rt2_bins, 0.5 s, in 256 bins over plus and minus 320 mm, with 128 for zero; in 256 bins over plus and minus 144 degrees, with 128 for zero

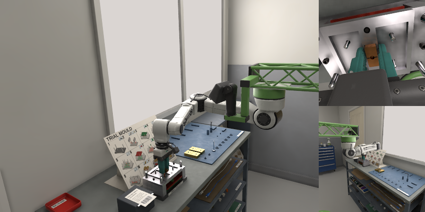R 718 353 92, 0 0 -100, 0 -100 0, 25. Base. Camera 59 1229 717, 58 -77 -26, -81 -59 -6

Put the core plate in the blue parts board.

0 128 128 137 128 128 128 255 128 128 128
